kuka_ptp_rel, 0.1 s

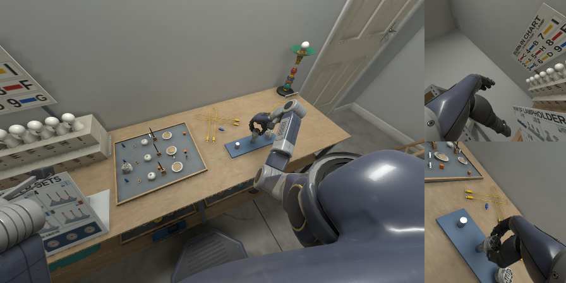R joints 33 36 16 70 25 -89 -65, 509 -451 112, 0 0 -100, 93 36 0, 30, tips 14 23 124, 24 68 125, 5 69 125, -10 43 56, -22 42 51. L joints 82 28 -73 134 -39 -82 34, 398 458 392, 34 71 -62, -45 -46 -77, 96, tips 15 12 123, 21 -106 124, 4 -106 125, -13 -107 122, -28 -104 102. Torso joints 610. Base. Head -22 52. Camera 102 -28 714, 57 -23 -79, -38 -93 0

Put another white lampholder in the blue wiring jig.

R: PTP_REL {A1 0.10, A2 -0.76, A3 0.33, A4 -0.91, A5 0.81, A6 1.53, A7 -1.16}
R: GRIP(15.5)
